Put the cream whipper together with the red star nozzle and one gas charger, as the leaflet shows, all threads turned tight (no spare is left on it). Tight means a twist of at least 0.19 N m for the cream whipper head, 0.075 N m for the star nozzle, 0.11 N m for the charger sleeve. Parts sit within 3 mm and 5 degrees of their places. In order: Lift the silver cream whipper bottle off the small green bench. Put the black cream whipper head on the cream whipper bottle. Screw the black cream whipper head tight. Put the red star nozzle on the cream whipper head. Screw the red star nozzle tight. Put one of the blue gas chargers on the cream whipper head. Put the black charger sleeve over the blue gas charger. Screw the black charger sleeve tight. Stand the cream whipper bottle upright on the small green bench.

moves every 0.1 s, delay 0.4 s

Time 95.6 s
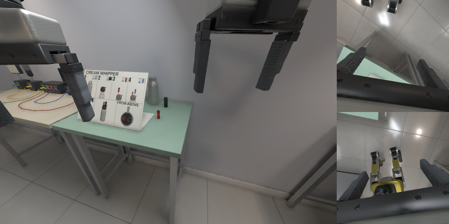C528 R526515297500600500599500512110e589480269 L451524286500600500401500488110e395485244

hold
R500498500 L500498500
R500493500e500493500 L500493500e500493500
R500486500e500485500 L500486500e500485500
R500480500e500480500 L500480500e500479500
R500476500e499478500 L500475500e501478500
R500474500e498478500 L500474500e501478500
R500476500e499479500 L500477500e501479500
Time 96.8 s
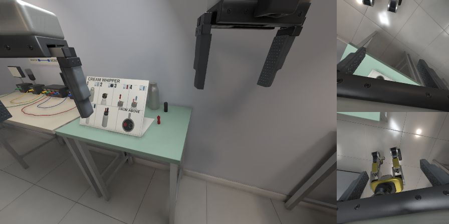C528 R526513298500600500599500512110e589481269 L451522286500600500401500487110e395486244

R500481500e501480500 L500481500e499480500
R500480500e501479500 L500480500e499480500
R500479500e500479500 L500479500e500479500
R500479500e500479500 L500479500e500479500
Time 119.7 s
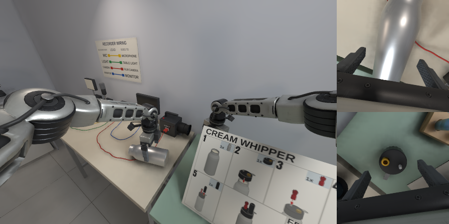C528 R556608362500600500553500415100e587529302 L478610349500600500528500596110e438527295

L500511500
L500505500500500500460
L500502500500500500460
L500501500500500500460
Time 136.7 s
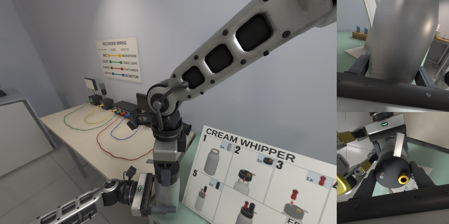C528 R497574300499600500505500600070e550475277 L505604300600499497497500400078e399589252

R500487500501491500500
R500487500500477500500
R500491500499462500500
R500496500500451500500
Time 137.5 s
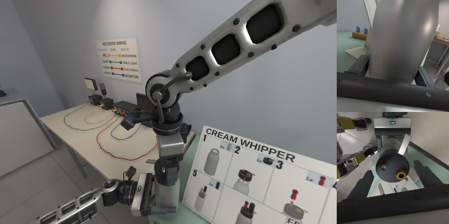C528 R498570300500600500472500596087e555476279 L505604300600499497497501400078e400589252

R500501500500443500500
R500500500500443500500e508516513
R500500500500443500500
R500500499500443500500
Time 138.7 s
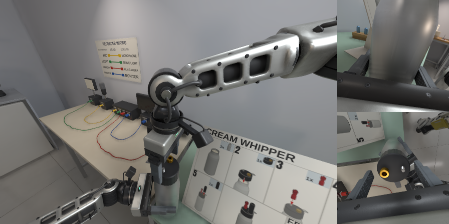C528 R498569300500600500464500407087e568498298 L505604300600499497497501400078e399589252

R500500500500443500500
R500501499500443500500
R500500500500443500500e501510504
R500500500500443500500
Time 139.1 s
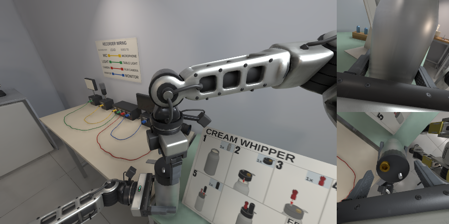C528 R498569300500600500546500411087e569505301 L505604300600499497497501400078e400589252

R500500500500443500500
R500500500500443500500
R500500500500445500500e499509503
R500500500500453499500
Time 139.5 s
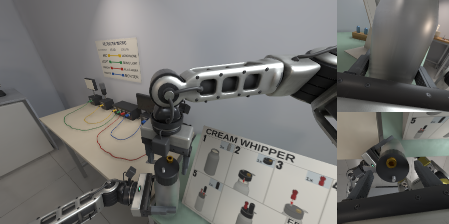C528 R498570300500600500597500475087e570510303 L505604300600499497497500400078e400589251

R500501500500461499500
R500508500500468500500
R500513500500473500500
R500512500500482500500
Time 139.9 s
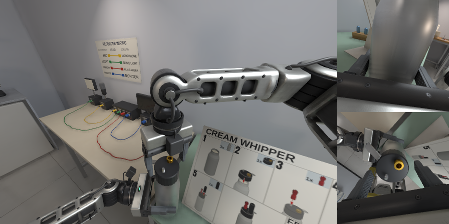C528 R498569300500600500584500554087e570515305 L505604300600499497497500400078e400589251

R500508500500490500480
R500504500
R500501500500503500500
R500500500500519500500
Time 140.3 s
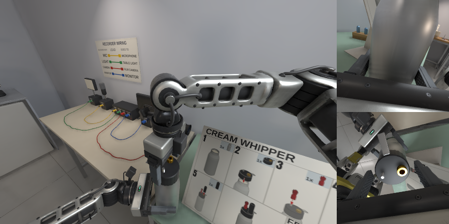C528 R498572300500600500547500588087e569519306 L505604300600499497497501400078e400589252

R500500500500535500500e500492498
R500501501501547500500
R500501501501553500500
R500501501500556500500
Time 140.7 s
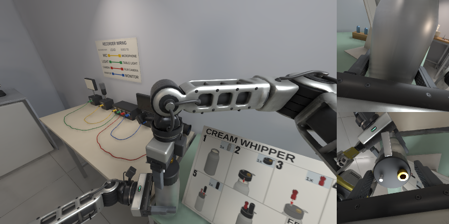C528 R498574300500600500541500591081e569521307 L505604300600499497497500400078e400589252

R500501501500557500500e500489497
R500501501500557500500
R500501501500556499500
R501501501500556499500e499488496
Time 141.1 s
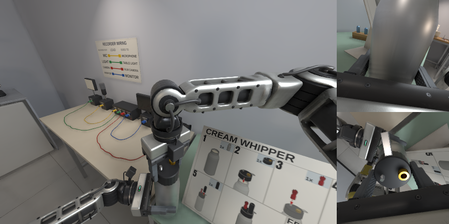C528 R497575300500600500587500550070e570518306 L505604300600499497497500400078e400589252

R501501501500556500500
R501501500500556500500
R501501500500556499500
R501501500500556499500e497486495
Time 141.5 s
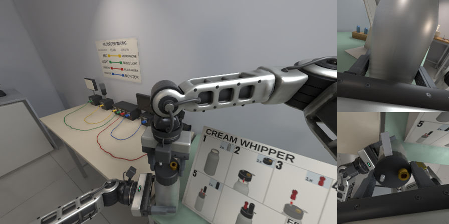C528 R497575300500600500595500470070e569514305 L505605300600499497497500400078e400589252

R501501501500557500500
R501501500500556500500
R501501500500556499500e496486494
R500501500500556499500
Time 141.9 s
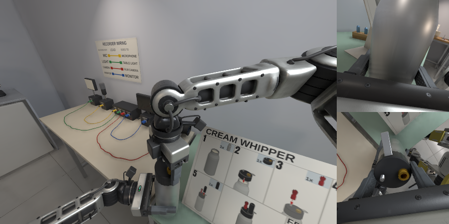C528 R497575300500600500543500410070e569509303 L505605300600499497497500400078e400589252

R501501500500556499500
R501501500500556500500e496485492
R501501500500556500500
R500501500500556500500
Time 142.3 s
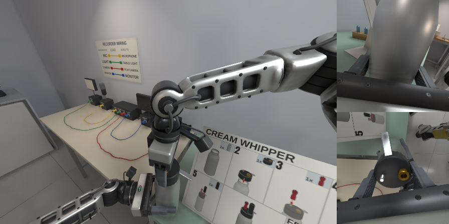C528 R497575300500600500463500407070e568503301 L505605300600499497497500400078e400589252

R500501500500556500500
R500501500500556500500e492483489
R500501500500556500500
R500501500500556500500
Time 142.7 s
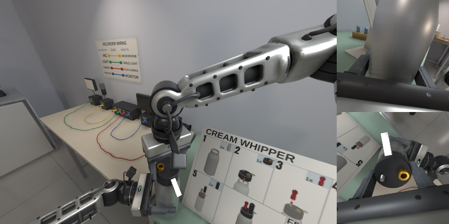C528 R497575300500600500407500464070e566497297 L505605300600499497497501400078e400589252

R500501500500556500500
R500501500500556500500
R500501500500554500500
R500500500500547500500
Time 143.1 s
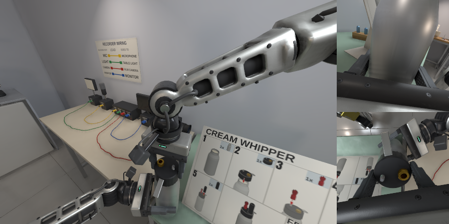C528 R497575300500600500410500544070e563490293 L505605300600499497497501400078e400589252

R500500500500537500500
R500500501500521500500
hold
hold
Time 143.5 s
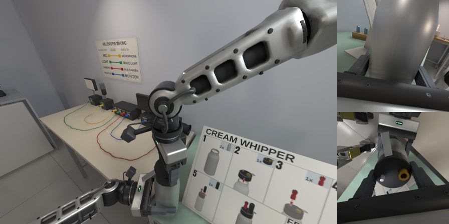C528 R498575300500600500471500596070e559484288 L505605300600499497497500400078e400589252

hold
R500500500500499500517
R500499500500498500500
R500493500500495500500
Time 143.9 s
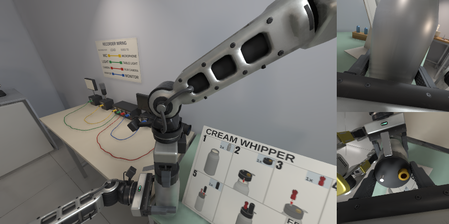C528 R498575300500600500505500600070e556481285 L505605300600499497497500400078e400589252

R500488500501491500500
R499488500501478500500
R500491500500464500500
R500496500499454500500
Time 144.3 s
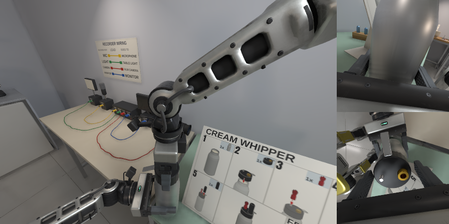C528 R498575300500600500504501600087e556481285 L505605300600499497497501400078e400589252

R500499500500449500500
R500500500500447500500
R500500500500447500500e507514511
R500501500500447500500
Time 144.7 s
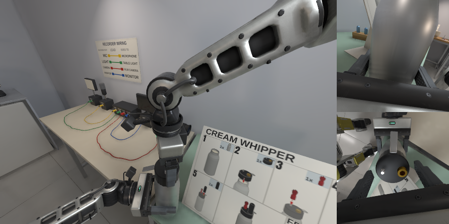C528 R497571300500600500473500596087e560482286 L505605300600499497497501400078e400589252

R500501499501447500500
R500500500501447500500
R500500500500448500500
R500500500500455500500
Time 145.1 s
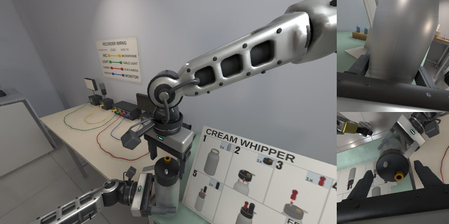C528 R497570300500600499414500551087e564489292 L505605300600499497497501400078e400589251

R500501500500463500500
R500507500500470500500
R500513500500474500500e499509506
R500513500500482500500
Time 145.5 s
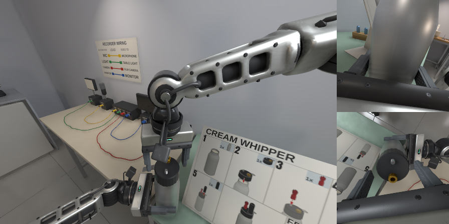C528 R497570300500600500403500476087e567496296 L505604300600499497497501400078e400589252

R500508500500490500480
R500504499
R500501500500503500500
R501501500500518500500
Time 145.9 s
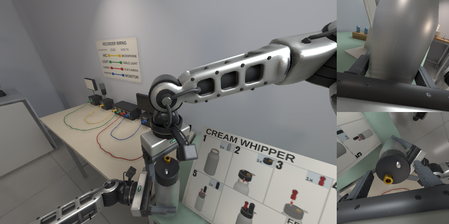C528 R497573300500600500425500434087e567501299 L505605300600499497497501400078e400589251

R501501500500532500500
R501501500500543500500
R500501500500549500500e494486492
R500501500500552500500
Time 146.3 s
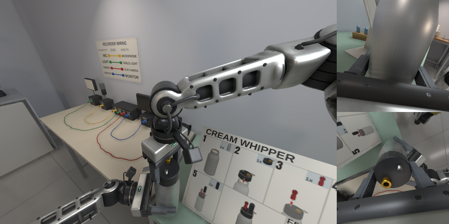C528 R497575300500600500430500428070e567502300 L505605300600499497497500400078e400590252

R500501500500552500500
R500501500500552500500
R500501500500552500500
R500501500500552500500e490483488
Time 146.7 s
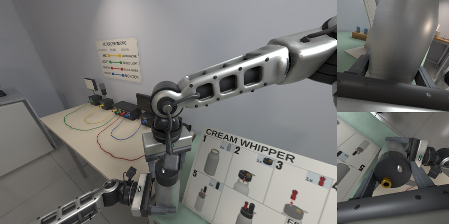C528 R497575300500600500402500478070e566498298 L505605300600499497497500400078e400589252

R500501500500552500500
R500501500500552500500
R500501500500550500500
R500501500500543500500
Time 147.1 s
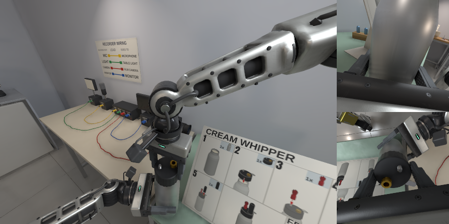C528 R497575300500600500414500552070e563492294 L505605300600499497497501400078e400589252

R500501501500534500500
R500501501500519500500
R500501501500507499500
hold
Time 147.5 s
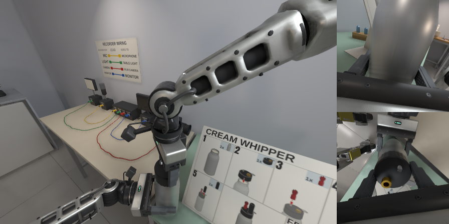C528 R497575300500600500473500596070e559484288 L505605300600499497497501400078e400589252

hold
R500501501500498500518
R500500501500497500500
R500494500500495500500
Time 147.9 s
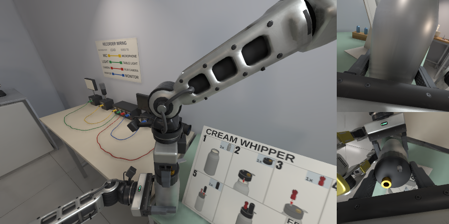C528 R497575300500600500506500600070e557482286 L505605300600499497497500400078e400589252

R500487499500491500500
R500487500500478500500
R500491500500465500500
R500496500500455500500
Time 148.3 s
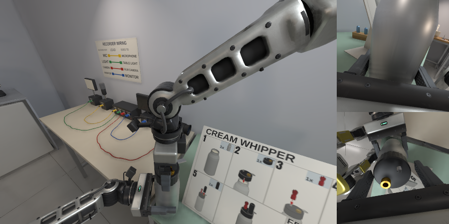C528 R498576300500600500504500600088e557482286 L505605300600499497497501400078e400589251

R500499500500450500500
R499500500500447500500
R499500500500447500500
R500500500500447500500
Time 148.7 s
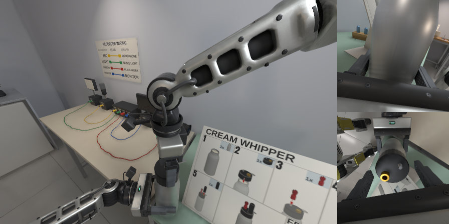C528 R498571300500600500474500596088e561483287 L505605300600499497497501400078e400589252

R500500500500448500500
R500500500500448500500e505513508
R500500500500447501500
R500500500500447500500
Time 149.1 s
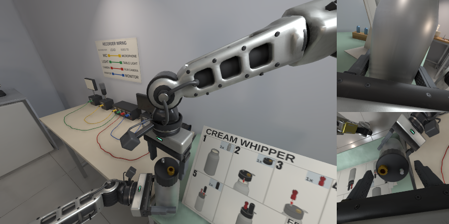C528 R497571300500600500415500552088e564490293 L505605300600499497497501400078e400589252

R500501500500447500500
R500500500500447500500e503512507
R500500500500448500500
R500500500500448500500
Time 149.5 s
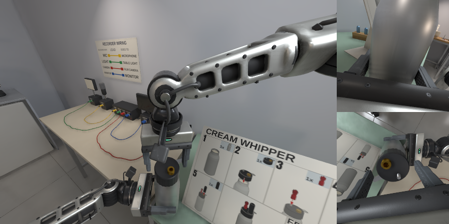C528 R497570300500600500403500477088e567497297 L505604300600499497497500400078e400589252

R500501500500449500500
R500500500500456500500
R500501499500464500500e501507503
R500507500500470500500
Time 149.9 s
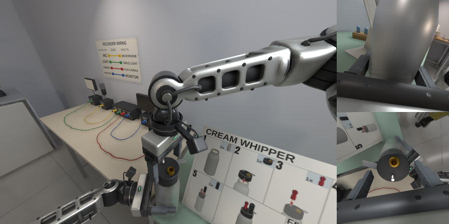C528 R497571300500600500446500416088e568503300 L505605300600499497497500400078e400590252

R500513500500474500500
R500513500500481500500
R500508500500490500480
R500504500
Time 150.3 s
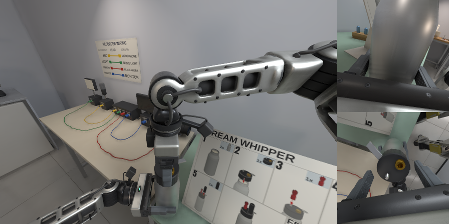C528 R497571300500600500509500400088e569508302 L505605300600499497497500400078e400590251

R500501500500503500500
R500502500500516500497
R500502500500530500500
R500502500500540500500e498490496
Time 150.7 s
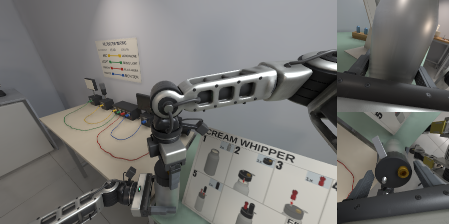C528 R497575300500600500537500407070e569511304 L505605300600499497497500400078e400590251

R500502501500546500500
R500502501500549500500
R500502501500550500500
R500502501500549500500e497488495
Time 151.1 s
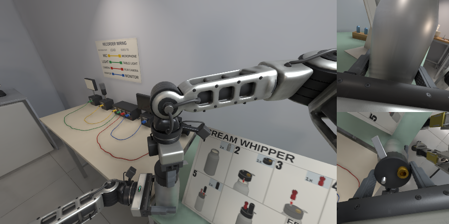C528 R497575300500600500516500401069e569511304 L505605300600499497497500400078e400590252

R500502501500549500500
R500502501500549500500
R500502501500550500500
R500502501500550500500
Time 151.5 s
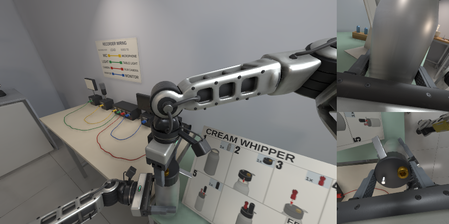C528 R497575300500600500451500413069e568506302 L505604300600499497497500400078e400589252

R500502501500549500500e495486493
R501501501500543500500
R500501501501534500500
R500500501500521500500
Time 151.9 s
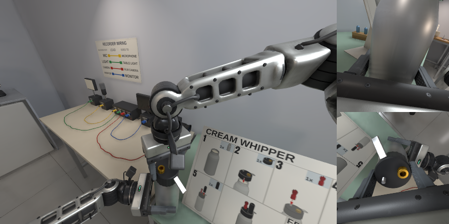C528 R497575300500600500406500465069e567501300 L505605300600499497497500400078e400589252

R500500501500510500500
hold
hold
R500500500500502500517
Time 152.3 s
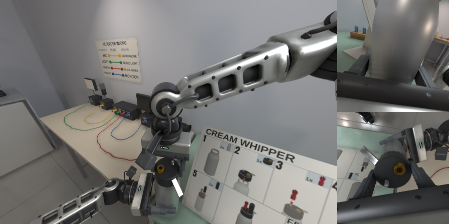C528 R497576300500600500402500521070e565497297 L505605300600499495495500400078e400589253

hold
hold
hold
R500498500
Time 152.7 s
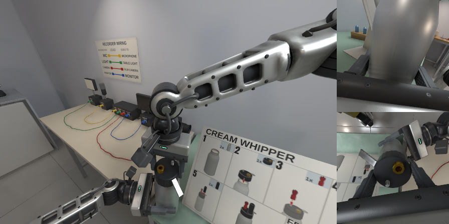C528 R497576300500600500404500528070e565496297 L505605300600499496496500400078e400589252

R500484499
R502469500500499500500
R515461502503493499500
R531462504506487498463
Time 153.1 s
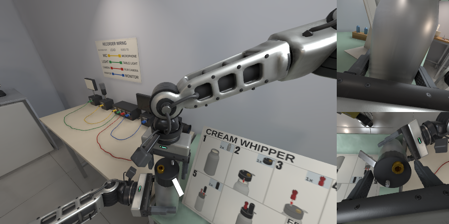C528 R497576300500600500405500530087e565496297 L505605300600499497497500400078e400589252

R546466503507485499500
R554471501506486499500
R558475499505488499500
R559478498505488499500e557516465
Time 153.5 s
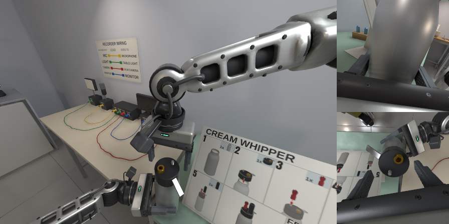C528 R500565301500600502403500526087e570493293 L505605300600499497497500400078e400589252

R560482496506488499500
R561484494506489499500
R561487492505489500500
R561489491505489500500
